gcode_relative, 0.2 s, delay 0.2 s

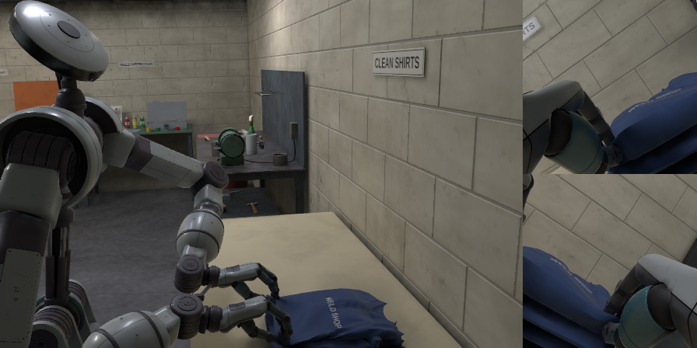R 522 -184 92, 66 0 -75, 75 0 66, 2, tips 18 50 151, 29 72 154, 6 72 155. L 528 22 95, 67 1 -74, -74 0 -67, 0, tips 26 -50 152, 25 -73 155, 5 -67 154. Base. Camera 348 -1332 774, 12 97 -22, 99 -13 -3

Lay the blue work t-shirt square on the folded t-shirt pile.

T1 G91 G1 X0.4 Y0.1 Z-0.7 A0.2 B-0.1 C-0.2 S0.0
T1 M100 (thumb) -0.3 0.9 0.7
T1 M100 (middle) -0.3 -0.9 0.0
T2 G91 G1 X0.3 Y-0.2 Z-1.0 A-0.1 B-0.1 C0.3 S0.0
